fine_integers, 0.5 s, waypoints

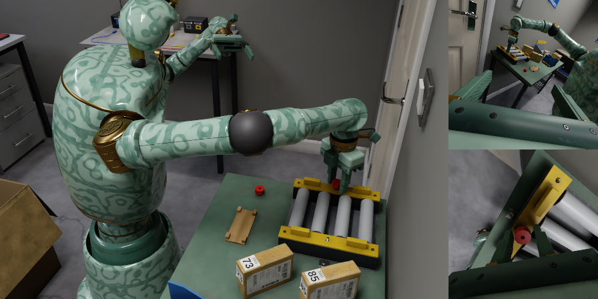R 652 -187 69, 0 0 -100, 43 -90 0, 37. L 409 331 237, 25 -95 -17, -95 -28 17, 110. Base. Camera 358 -1017 760, 0 83 -56, 100 -3 -4
65163,-18683,6878,30602,6960,59,3684,40902,33140,23670,15992,-10258,11780,11000,0,0,0

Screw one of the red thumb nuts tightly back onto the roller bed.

65159,-18682,6872,21660,22731,49,3683,40910,33148,23660,15992,-10259,11781,11000,1,-2,3
